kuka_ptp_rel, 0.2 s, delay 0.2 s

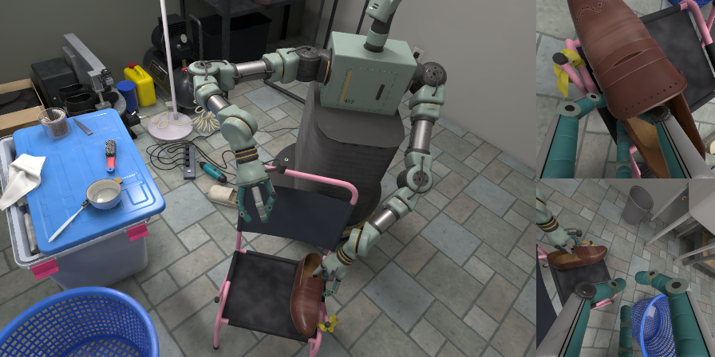R joints 90 65 -85 101 104 -59 104, 606 -310 694, 59 38 -71, 60 -80 7, 38, tips 0 -8 145, 22 11 146, -42 24 147. L joints 57 0 -92 44 -118 44 -57, 593 -77 305, 25 -40 -88, -6 -92 40, 26, tips 0 -1 138, 24 -20 147, -23 -20 147. Torso joints 14. Camera 1142 -343 1418, -68 4 -73, -6 99 11

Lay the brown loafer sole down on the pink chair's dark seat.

L: GRIP(29.0)
